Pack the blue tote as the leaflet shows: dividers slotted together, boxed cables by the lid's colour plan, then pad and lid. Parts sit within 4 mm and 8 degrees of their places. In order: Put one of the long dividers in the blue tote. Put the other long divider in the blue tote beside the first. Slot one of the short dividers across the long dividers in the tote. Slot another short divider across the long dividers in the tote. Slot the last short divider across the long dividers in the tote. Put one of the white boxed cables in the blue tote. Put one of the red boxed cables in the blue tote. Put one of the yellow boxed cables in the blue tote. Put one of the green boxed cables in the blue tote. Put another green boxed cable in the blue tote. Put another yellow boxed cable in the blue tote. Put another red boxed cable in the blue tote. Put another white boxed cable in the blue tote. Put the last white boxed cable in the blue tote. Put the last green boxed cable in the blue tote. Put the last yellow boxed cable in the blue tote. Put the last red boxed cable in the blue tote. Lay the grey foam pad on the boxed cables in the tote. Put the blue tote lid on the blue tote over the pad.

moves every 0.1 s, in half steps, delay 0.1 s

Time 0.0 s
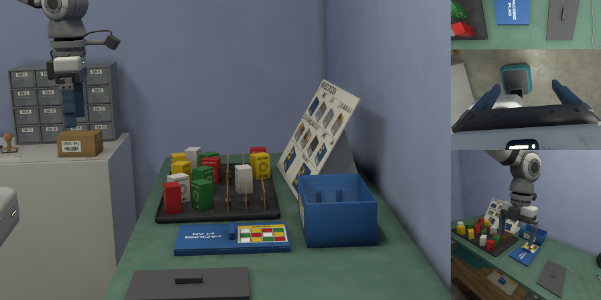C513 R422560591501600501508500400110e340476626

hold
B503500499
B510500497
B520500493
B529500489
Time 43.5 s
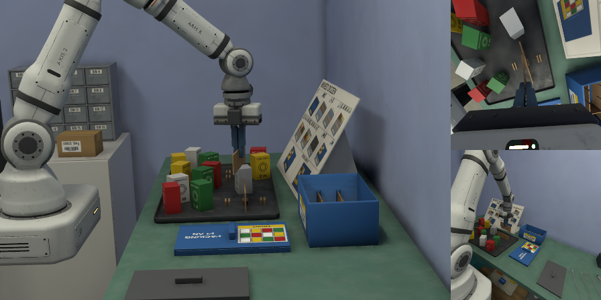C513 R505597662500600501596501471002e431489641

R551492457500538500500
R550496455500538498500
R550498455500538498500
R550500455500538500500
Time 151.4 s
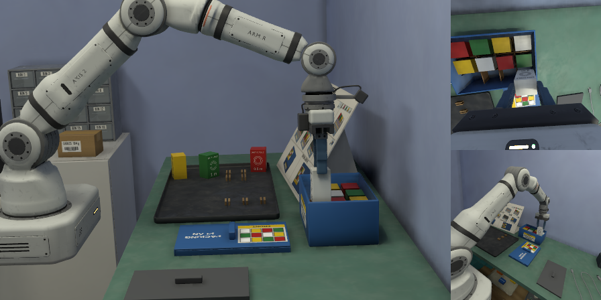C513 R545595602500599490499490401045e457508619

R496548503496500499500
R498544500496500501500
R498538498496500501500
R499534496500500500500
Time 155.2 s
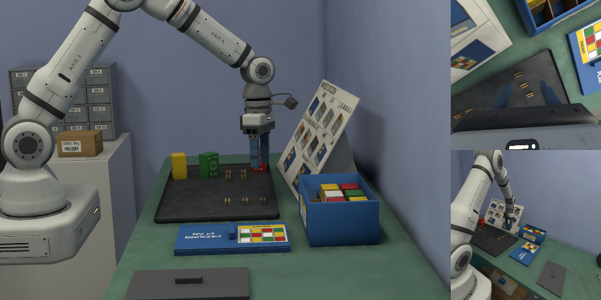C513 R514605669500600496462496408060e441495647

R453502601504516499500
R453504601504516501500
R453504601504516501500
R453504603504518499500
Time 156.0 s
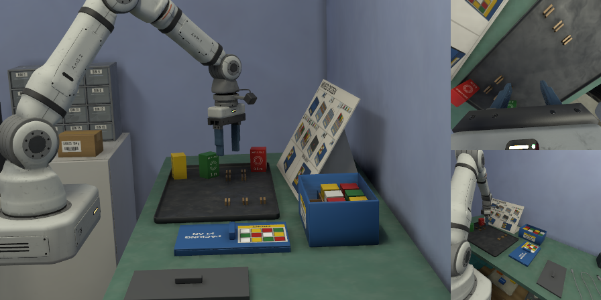C513 R493607716499600499438499421060e432498669

R452502599502518500500
R459504590502514500500
R466504576504512499500
R476502552502508500500
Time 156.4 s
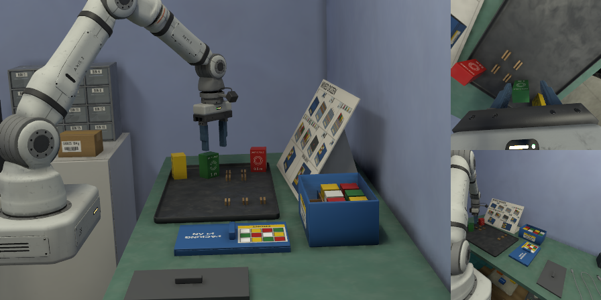C513 R484607734500600500430500429060e430501676

R486500531502506500500
R494500513
R499500504
hold
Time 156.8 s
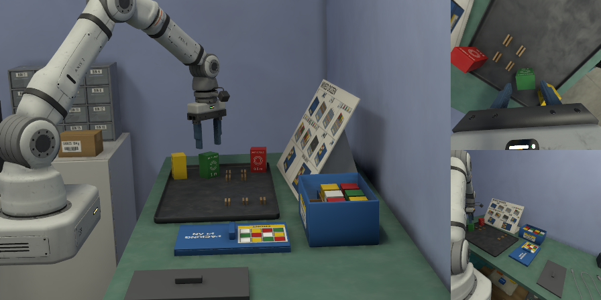C513 R480608742500600501427501432060e428502680

hold
hold
R500514500
R498530500
R498534502
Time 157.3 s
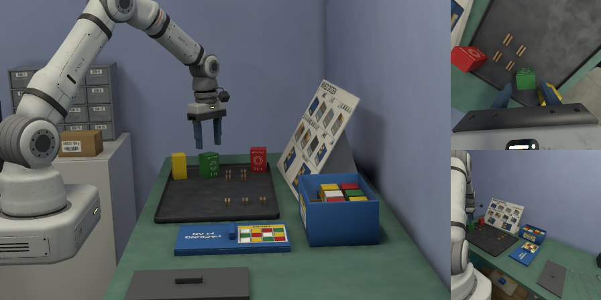C513 R480609742500600501427501432060e429503680

R498526502500500500460
R498516500500502500460
R500506500500502500460
R500500500500500500460
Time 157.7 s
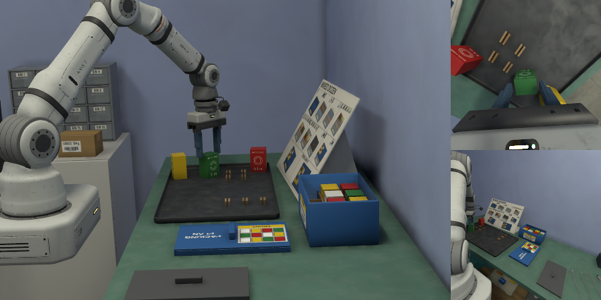C513 R480615743500600501426501432052e430505682

R500500500500500500490
R500500500500500500490
R500500500500500500490
R500500500500500500490
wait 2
R500480500
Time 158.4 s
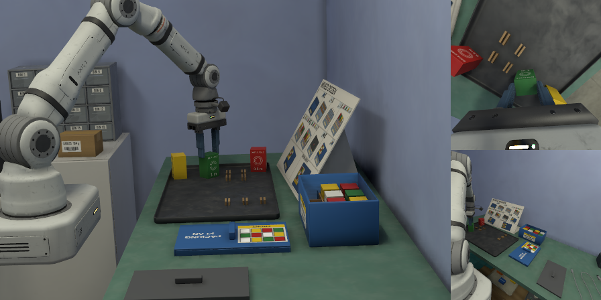C513 R480615743500600501426501433044e430505683

R500458498
R500426498
R503406493500498500500
R517406474500494500500
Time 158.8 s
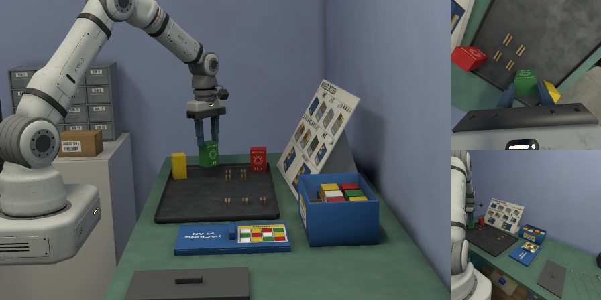C513 R480601742500600501427501432044e427500678

R533422449502488500500
R545444430502484500500
R553464416502482500500
R556482411502480498500
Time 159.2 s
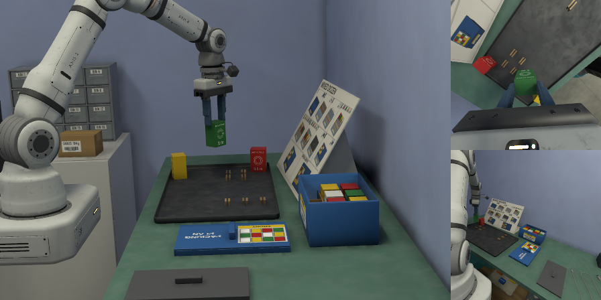C513 R489588728500600503434503425044e426494668

R557492409502478498500
R557496409502478498500
R557500409500480498500
R557502409500480498500
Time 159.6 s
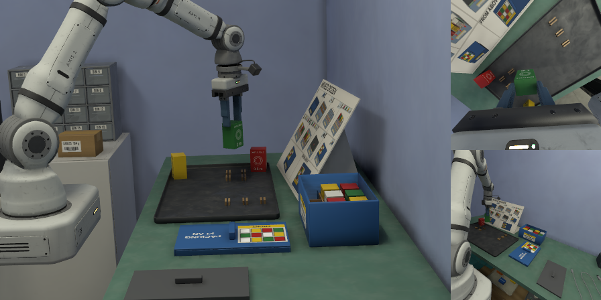C513 R500587711501600505446505416044e429492660

R555502409502480500500
R555500409502480500500
R557500409502480498500
R557502409502480498500
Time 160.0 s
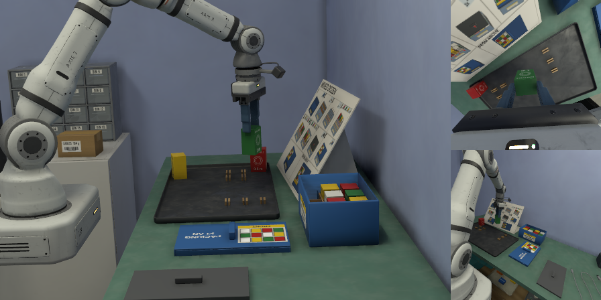C513 R512587692501600506459506409044e434492653

R557502409502480498500
R557500409502478498500
R557500409502478498500
R555502409502480500500
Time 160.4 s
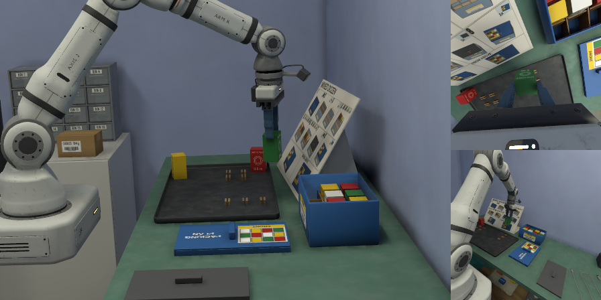C513 R527587670501600509476509403044e442496643

R555500409502480500500
R555500409502480498500
R556500411502480498500
R550502421500482498500
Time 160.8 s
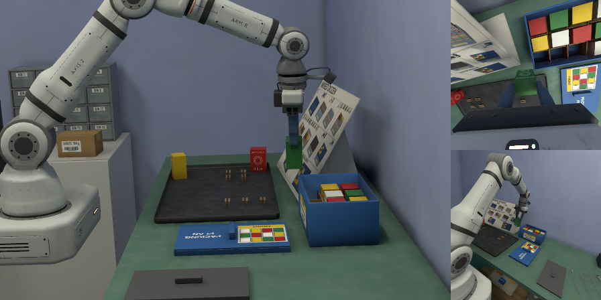C513 R537588653501599511489511401044e448499637

R540502435500486498500
R528500454500490500500
R517498472500494500500
R508500488
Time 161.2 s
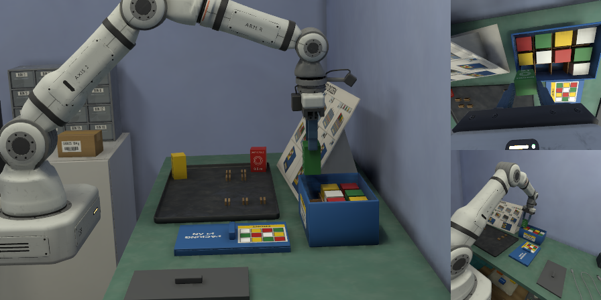C513 R545588640500599511499511401044e455505631

hold
hold
hold
hold
R495516503
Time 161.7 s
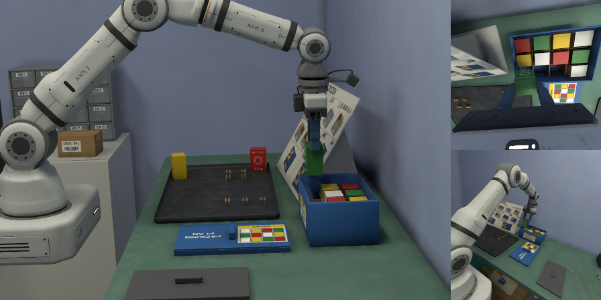C513 R546588639500599511500511401044e456506630

R491536506502500502500
R491552504
R492560500504500499500
R494556499506500499500
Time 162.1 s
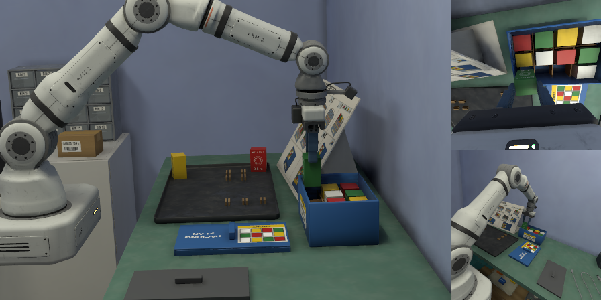C513 R544598640500599513500513401044e457508630

R498546498
R500542500504500501500
R498540502
R498536502500500500500
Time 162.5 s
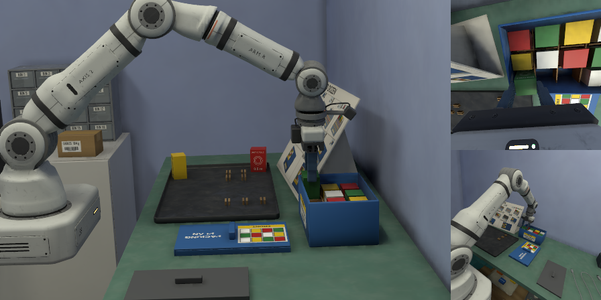C513 R544608640499599516499516401044e460511629

R499530504494500499500
R499524504492500500500
R501516504494500499500
hold
